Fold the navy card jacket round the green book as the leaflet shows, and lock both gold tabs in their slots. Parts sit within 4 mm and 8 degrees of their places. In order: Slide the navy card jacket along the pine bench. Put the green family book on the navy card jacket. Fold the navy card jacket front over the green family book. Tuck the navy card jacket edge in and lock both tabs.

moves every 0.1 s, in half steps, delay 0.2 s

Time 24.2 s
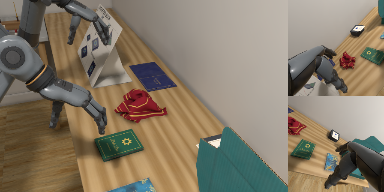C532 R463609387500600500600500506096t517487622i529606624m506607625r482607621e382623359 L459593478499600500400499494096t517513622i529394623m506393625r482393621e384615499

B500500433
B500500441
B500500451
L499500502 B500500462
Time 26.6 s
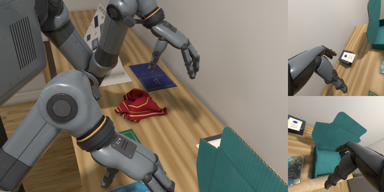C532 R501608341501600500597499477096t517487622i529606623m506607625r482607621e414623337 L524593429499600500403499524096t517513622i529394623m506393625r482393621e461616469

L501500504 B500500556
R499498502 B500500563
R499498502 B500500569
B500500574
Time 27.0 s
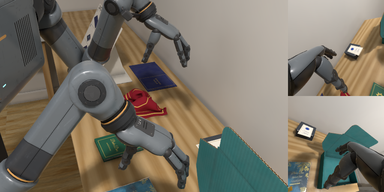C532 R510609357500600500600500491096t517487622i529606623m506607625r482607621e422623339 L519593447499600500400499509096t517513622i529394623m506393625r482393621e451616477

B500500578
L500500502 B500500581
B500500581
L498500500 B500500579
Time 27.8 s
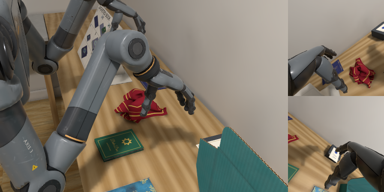C532 R518609410500600500593500536096t517487622i529606623m506607625r482607621e448623355 L487593495499600499407499464096t517513622i529394623m506393625r482393621e414616491

B500500549
R501500498 L501500498 B500500539
B500500528
B500500517
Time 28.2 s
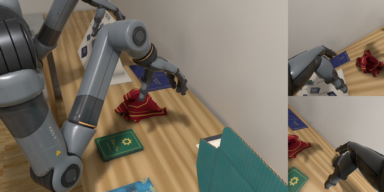C532 R516609429500600500586500551096t517487622i529606623m506607625r482607621e456623364 L471593508499600499414499449096t517513622i529394623m506393625r482393621e398616492

R502500496 L504498497
hold
L501500498
hold
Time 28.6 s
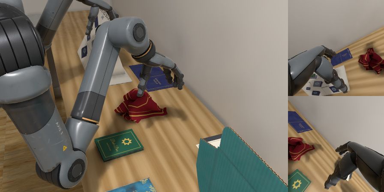C532 R515609434500600500584500554096t517487622i529606623m506607625r482607621e458623368 L466593511500600499416499446096t517513622i529394623m506393625r482393621e393616492

hold
hold
Rt500499499i500502499
Rt500492497i501509496m500505498r500502499
Rt500484492i502517490m500512493r499509495
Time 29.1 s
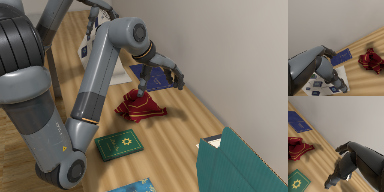C532 R515609433500600500584500554096t517487622i529606623m506607625r482607621e458623367 L466593511499600499416499446096t517513622i529394623m506393625r482393621e393616492

Rt500480488i502521484m500520486r498516490
Rt500484487i502516487m500515488r498517488
Rt500491492i501510490m500510491
Ri501504495m500506495r499507493
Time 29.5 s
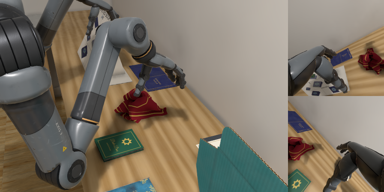C532 R515609433500600500584500554096t517472614i531621616m506619617r481616616e458623367 L467593511499600499416499446096t517513622i529394623m506393625r482393621e393616492

Ri500501498r499505495
Lm500501500r500501500
L513500506t500495502i499506501m500506500r501506500
L533502518500498500500t500489502i499511501m500512500r501511500
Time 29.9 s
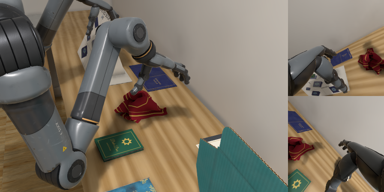C532 R515609433500600500584500554096t517464607i532630606m506630608r480629605e458623367 L467593511499600499416499446096t517513622i529394623m506393625r482393621e393616492

L559504533500496500500i499511501m500512500r501512500
L581504544500494500500t500489500i499510500m500512500r501511500
L593504552500494500500t500497500i500505500m500505500r500505500
L595504552501494498500t500497500i500504500m500504500r500504500
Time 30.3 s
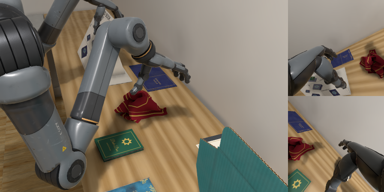C532 R514609433500600500584499554096t517464607i532630606m506631608r480630604e458623367 L473593514499600499417499445082t517503624i528405625m506404625r483404621e397614494

L595506552503494499500i500501500m500501500
L593512552503494499500t500491500i500504500m500503500
L590526548502494496500t500499500i500501500m500501500
L586544544502492496500t500498500i500502500m500502500
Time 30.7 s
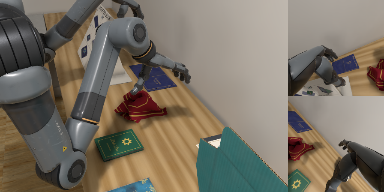C532 R515609433500600500584499554096t517464607i532630606m506631608r480630604e458623367 L494594525498600499419498441071t517498624i527411625m506411625r484411621e410607500

L569566536502490496500t500501500i500499500m500499500
L549586522502492496500
L525600508501492498500m500499500
L504606495503492499500
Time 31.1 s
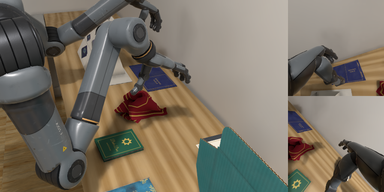C532 R515609433500600500584499554096t517464607i532630606m506631608r480630604e458623367 L511604534499600499423498436066t517495624i527413625m506412625r484411621e419602501

L492608489501492498500
L485606484501494498500
L487606485501494498500
L492606489501494498500
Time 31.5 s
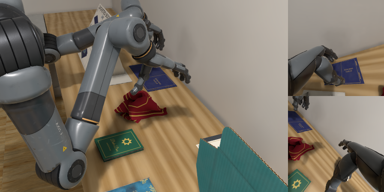C532 R515609433500600500584500554096t517464607i532630606m506631608r480630604e458623367 L514626535499600499427499432067t517495624i527412625m506411625r484411621e414608496

L510600498
L531586510500498500500
L539562516500498500500
L536536517
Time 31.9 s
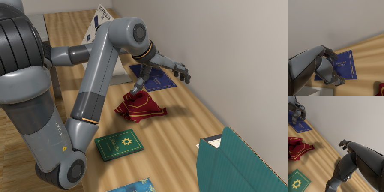C532 R515609433500600500584499554096t517464607i532630606m506631608r480630604e458623367 L513648533500600500430500429067t517495624i527412625m506411625r484411621e410613490

L523516511
L511504505
hold
hold
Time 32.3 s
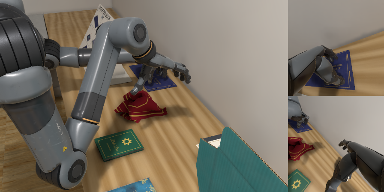C532 R515609433500600500584500554096t517464607i532630606m506631608r480630604e458623367 L520658536499600500430499428067t517495624i527412625m506411625r484411621e417609490

hold
L500502500
L499512502501500498500
L496522503
L494526504503500499500
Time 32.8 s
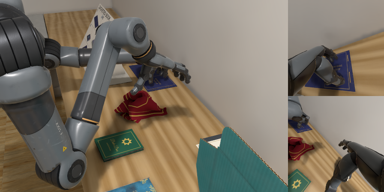C532 R515609433500600500584500554096t517464607i532630606m506631608r480630604e458623367 L520658536500600500430500428067t517495624i527412625m506411625r484411621e417609490

L496524503
L497520501
L501514498
L511508486e505496503
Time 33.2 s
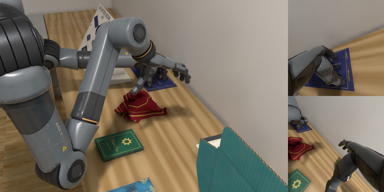C532 R515609433500600500584500554096t517464607i532630606m506631608r480630604e458623367 L519664537501600501430501428067t517495624i527412625m506411625r484411621e417610490

L523508471e511492505
L532508462500500500500e516490503
L538508454t501500500e521488502
L538508449e523488498
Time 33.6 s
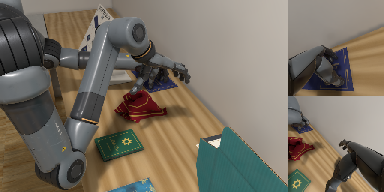C532 R514609433501600500584499554096t517464607i532630606m506631608r480630604e458623367 L522664534501600501430501428068t516496624i527412625m506411625r484411621e418609490

L539508448t503499500e525486499
L537508447501502498500t503498500e525482503
L534508448t504498500e523482502
L529508450e524488492
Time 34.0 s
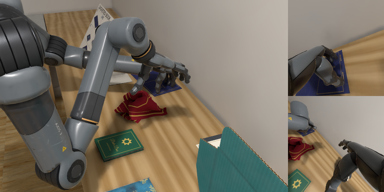C532 R514609433501600500584499554096t517464607i532630606m506631608r480630604e458623367 L529664524501600501430501428069t515497623i527412625m506411625r484411621e424606490

L526508446e523496480
L521508452
L515508465t504499500
L508508479
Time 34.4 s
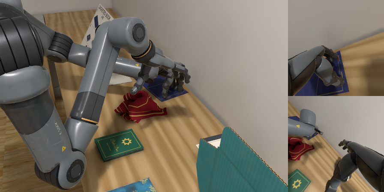C532 R514609433501600500584499554096t517464607i532630606m506631608r480630604e457623367 L536664513501600501429501429067t516495623i527412625m506411625r484411621e429603489

hold
L502508496
Lt502501501
hold
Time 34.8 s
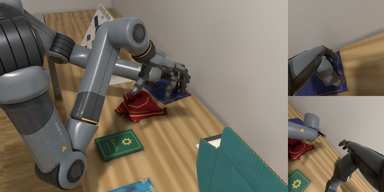C532 R514609433500600500584499554096t517464607i532630606m506631608r480630604e458623367 L538664508501600501429501429066t518494623i527412625m506411625r484411621e431603487

hold
L493498505500496500500
L487490514500490500500
L475488533503478499500t500501500
L461492548501468498500t498500500
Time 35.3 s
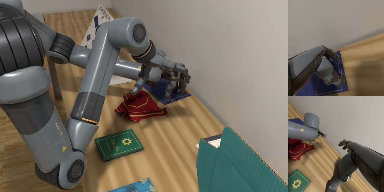C532 R515609433500600500584500554096t517464607i532630606m506631608r480630604e458623367 L537664509500600500431501428067t519495624i527412625m506411625r484411621e430603487

L452498557500464500500e478506518
L452500559500464500500e481502522
L459500553500466500500e486502515
L466500543500472500500e492502507
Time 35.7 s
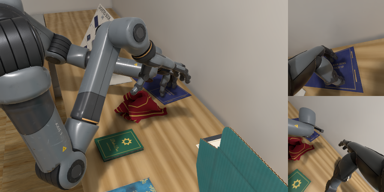C532 R515609433500600500584500554096t517464607i532630606m506631608r480630604e458623367 L529662519501600501449501414068t518495624i527412625m506411625r484411621e427604490

R500500500 L478508527502482501500e497500501
L490516511502492501500e503498499
L511512486500502500500e510494498
L526504464500510500500e516492494
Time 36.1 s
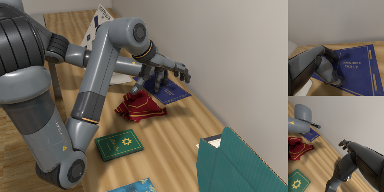C532 R515609434500600500584500554096t517464607i532630606m506631608r480630604e458623367 L523664527501600501465502406067t517495624i527412625m506411625r484411621e424605492

L539504448500516500500e523494484
L543504439500518500500e528494478
L538504445500516500500
L527504462500512500500
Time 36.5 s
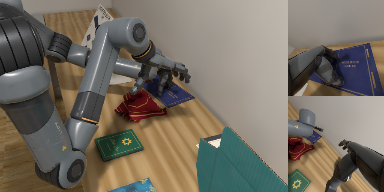C532 R514609434500600500584499554096t517464607i532630606m506631608r480630604e458623367 L529664520501600501458501409067t516495624i527412625m506411625r484411621e427603490

R500500500 L515504478
L508504488t502501499
hold
hold
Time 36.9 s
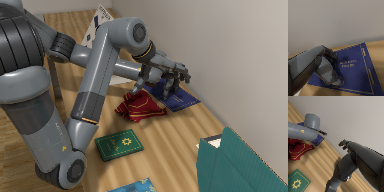C532 R515609433500600500584499554096t517464607i532630606m506631608r480630604e458623367 L533664513501600501452501412067t516495624i527412625m506411625r484411621e431602487

L500504500502502501500
hold
Lt501499501
L497500501
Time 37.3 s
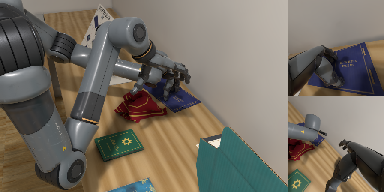C532 R515609433500600500584499554096t517464607i532630606m506631608r480630604e458623367 L534664512500600501451501413068t517496623i527412625m506411625r484411621e432602487

L489490508501498498500
L480482519
L458482540504498497500t499500500
L437490561505498498500
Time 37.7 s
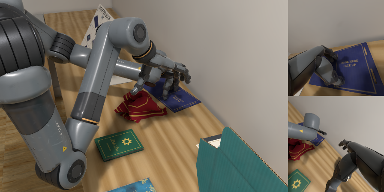C532 R515609433500600500584500554096t517464607i532630606m506631608r480630604e457623367 L532663514501600501452502413067t518495624i527412625m506411625r484411621e430602488

L426496571505496498500
L425498573504496497500e427512540
L428498572505496498500e430506539
L432498567
